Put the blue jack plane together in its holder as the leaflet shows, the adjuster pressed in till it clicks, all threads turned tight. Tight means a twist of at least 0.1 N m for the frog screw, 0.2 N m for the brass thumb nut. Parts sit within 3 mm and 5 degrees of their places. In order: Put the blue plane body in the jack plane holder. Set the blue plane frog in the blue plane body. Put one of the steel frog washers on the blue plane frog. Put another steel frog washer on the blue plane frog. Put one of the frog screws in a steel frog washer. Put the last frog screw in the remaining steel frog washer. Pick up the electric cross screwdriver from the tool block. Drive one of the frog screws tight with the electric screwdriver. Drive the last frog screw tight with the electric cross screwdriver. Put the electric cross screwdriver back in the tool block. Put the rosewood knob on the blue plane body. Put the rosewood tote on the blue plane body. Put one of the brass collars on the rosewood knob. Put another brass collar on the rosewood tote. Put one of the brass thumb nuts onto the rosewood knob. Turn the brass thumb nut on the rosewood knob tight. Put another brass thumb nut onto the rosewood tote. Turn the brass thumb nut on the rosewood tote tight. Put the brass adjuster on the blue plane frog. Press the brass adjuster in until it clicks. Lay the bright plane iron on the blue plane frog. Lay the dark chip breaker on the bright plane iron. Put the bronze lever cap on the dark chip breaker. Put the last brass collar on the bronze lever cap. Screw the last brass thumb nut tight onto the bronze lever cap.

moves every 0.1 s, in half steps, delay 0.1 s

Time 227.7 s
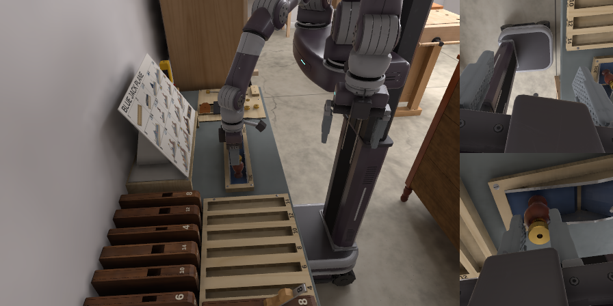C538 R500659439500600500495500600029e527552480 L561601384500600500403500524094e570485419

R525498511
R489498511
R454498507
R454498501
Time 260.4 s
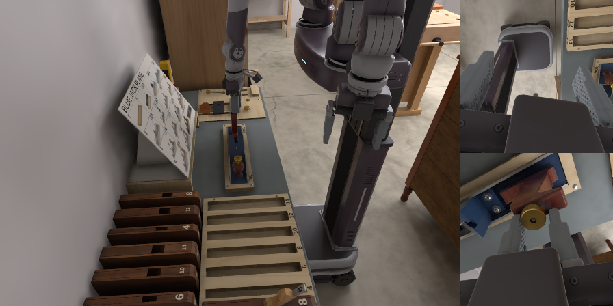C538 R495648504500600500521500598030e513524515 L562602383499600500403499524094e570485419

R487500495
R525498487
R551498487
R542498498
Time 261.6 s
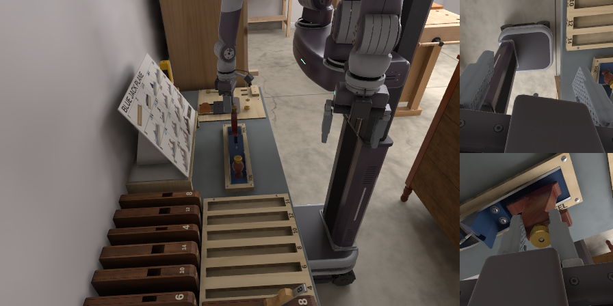C538 R491648504501600500521500598030e512525515 L562601384500600500403500524094e570485419

hold
R531498493
R555498488
R546498497
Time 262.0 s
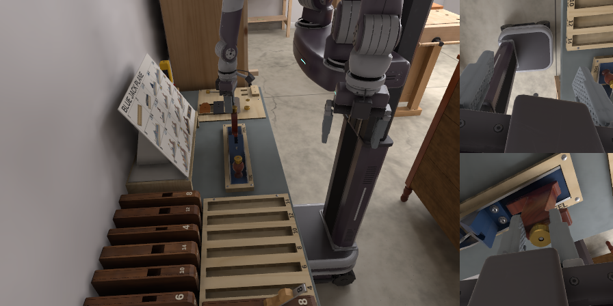C538 R495648503500600500521500598030e514523513 L561601384500600500403500524094e570485419

R517498510
R477498514
R452500517500502500500
R459502508
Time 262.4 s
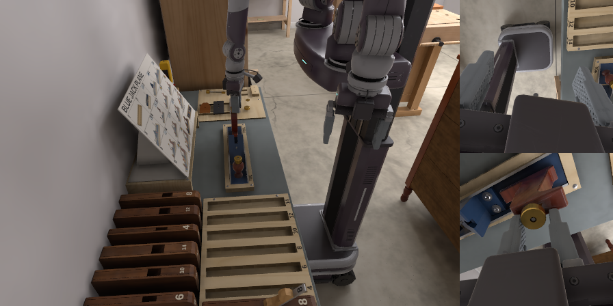C538 R497648504500600500521500598030e514523514 L562602383499600500403499524094e570485419

R485500495
R525498487
R551498487
R542498496
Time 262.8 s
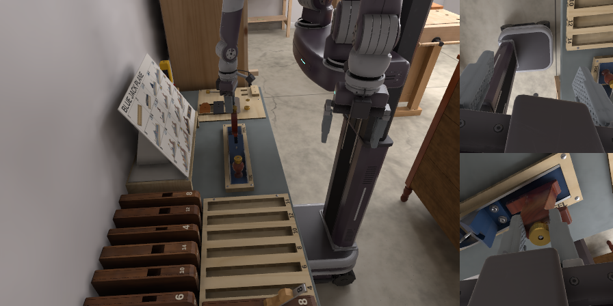C538 R495648503500600500522500598030e514524513 L561601384500600500403500524094e570485419

R517498510
R478498516
R453500517
R475500509
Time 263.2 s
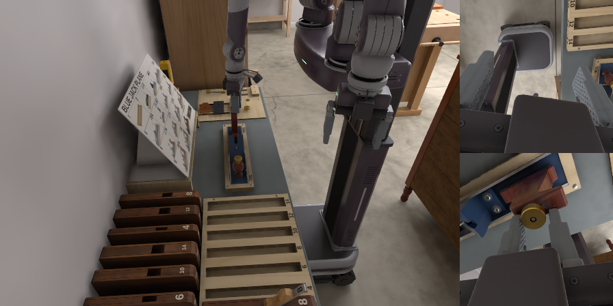C538 R495648504500600500521500598029e513524515 L562602383499600500403499524094e570485419

R508500497
R516500496
hold
hold
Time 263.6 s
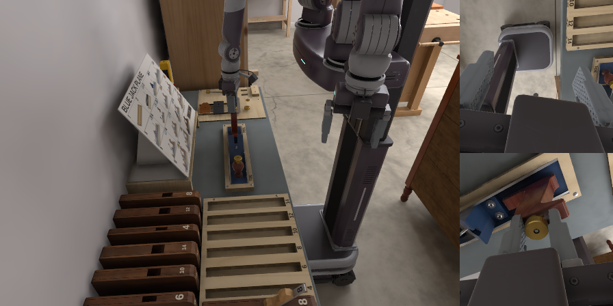C538 R495648504500600500522500598029e513524514 L562601384500600500403500524094e570485419

hold
R500500502500500500471
hold
hold
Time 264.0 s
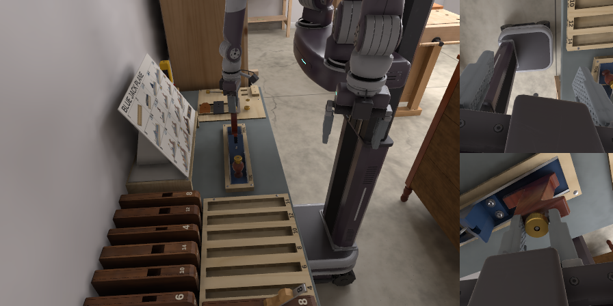C538 R495648504500600500522500598025e513524514 L562601383500600500403500524094e570485419

hold
R502498502500504500500
R502498502500522500500
R502498502500540500500
R502498502500536500500
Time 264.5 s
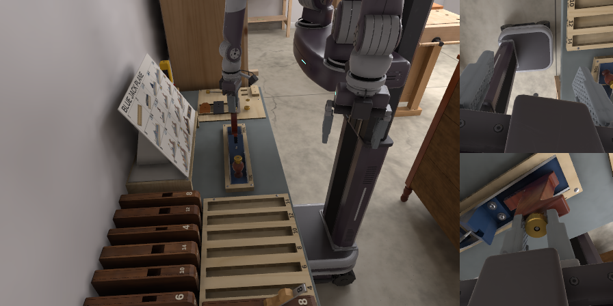C538 R495648504500600500536500593025e514524514 L562601384500600500403500524094e570485419

R502498502500500500500
hold
hold
hold
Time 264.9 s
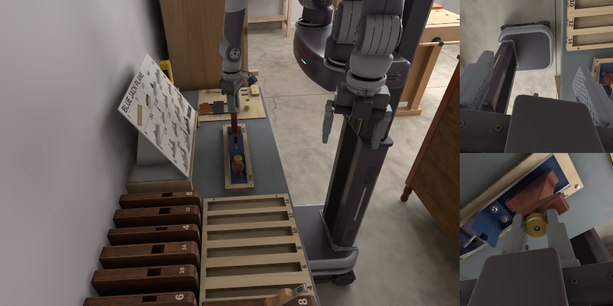C538 R495648504500600500536500593025e514524514 L562601383500600500403500524094e570485419

hold
R502498502500498500510
R502498502500498500509
hold
R500488502
R500472502
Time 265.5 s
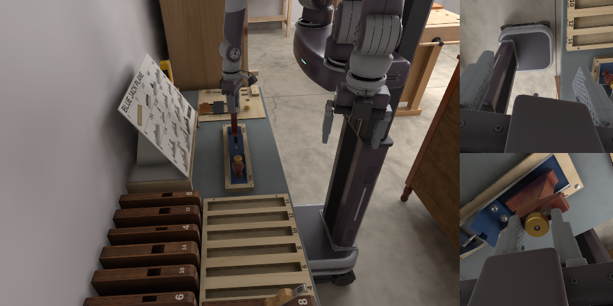C538 R495648504500600500535499594034e514523514 L562601383500600500403500524094e570485419

R499464508
R498466516
R489466531
R481466552500498500500
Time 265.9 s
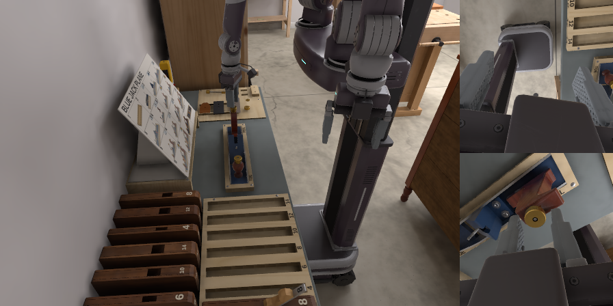C538 R494641505500600500535500594034e516518516 L562601383500600500403500524094e570485419

R475470571500496500500
R475478587500494500500
R474488595500492500500
R476500597502492500500
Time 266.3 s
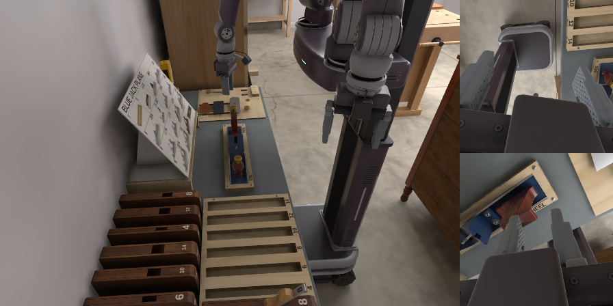C538 R488634522500600499532501595034e514512532 L562601384500600500403500524094e570485419

R478510599502490500500
R480518599502490500500
R482524598502490500500
R482530594502490500500
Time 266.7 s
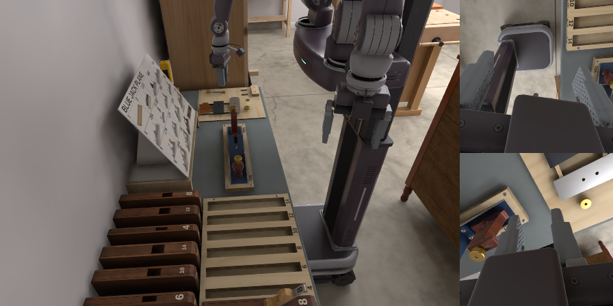C538 R484636541501600499525500597034e511515543 L562601384500600500403500524094e570485419

R483536592500492498500
R486542594500492496500
R485546590502490496500
R485548588502490496500
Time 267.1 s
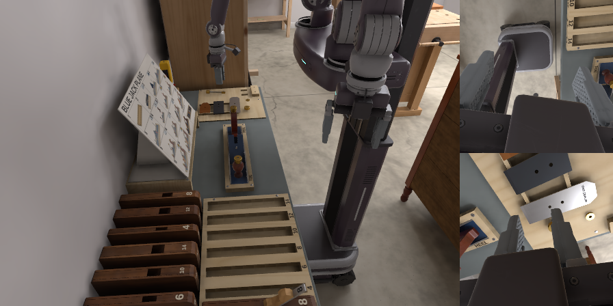C538 R479646564503600498518501598034e506527561 L562601384500600500403500524094e570485419

R485550588502490496500
R487552586502490496500
R485554584502492498500
R483556584502492498500
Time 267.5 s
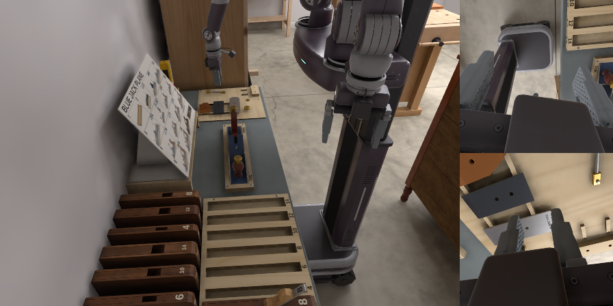C538 R475657583508600498510501599034e504542573 L562601384500600500403500524094e570485419

R484552578502492496500
R485546570
R486538558502498500500
R488526541
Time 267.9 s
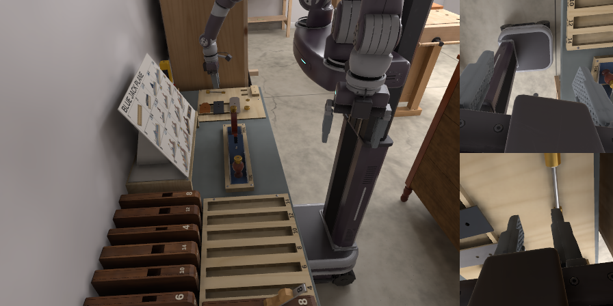C538 R472667598510599499506501600034e505555580 L562601384500600500403500524094e570485419

R495516525
R499506508
hold
hold
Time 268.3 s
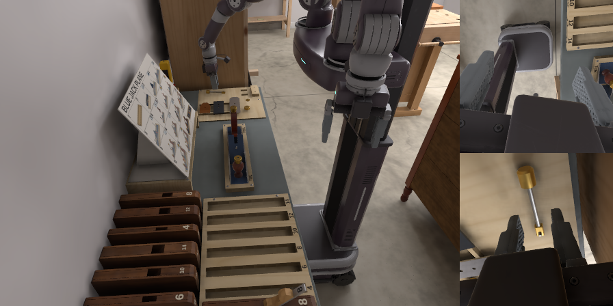C538 R470671604510599499506500600034e506563582 L562601384500600500403500524094e570485419

R502498500
R502498500500500500490
R502502500500500502500
R502510498501498506500
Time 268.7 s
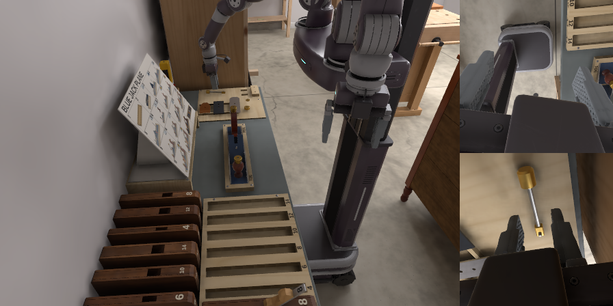C538 R470671604510599499506500600029e506563582 L562601384500600500403500524094e570485419

R504518498501498508500
R504522498501500508500
R504524498
R502522500
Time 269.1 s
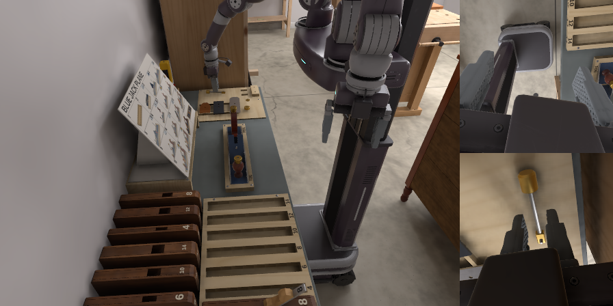C538 R470676604505600500505500600024e507566582 L562601384500600500403500524094e570485419

R500514500
hold
R502500500
hold
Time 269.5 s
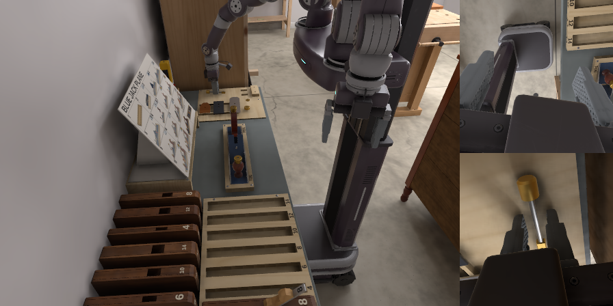C538 R470679604505600500505500600024e507568582 L562601384500600500403500524094e570485419

hold
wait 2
R502496498
hold
hold
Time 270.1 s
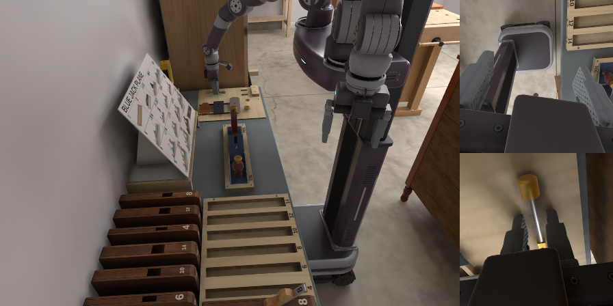C538 R470678603505600500505500600024e507568582 L562601384500600500403500524094e570485419

R502498500500500500476
hold
hold
hold
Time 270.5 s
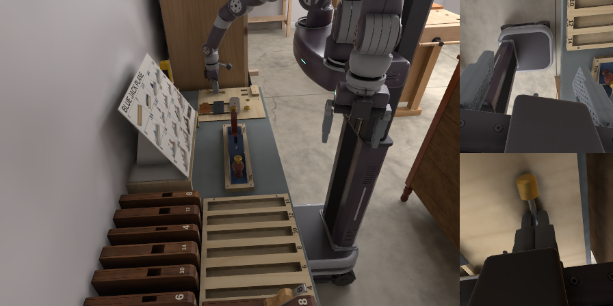C538 R470678603505600500505500600005e507568582 L562601384500600500403500524094e570485419

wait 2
R502484500
R502466498
R503454488500498502500
R503450474
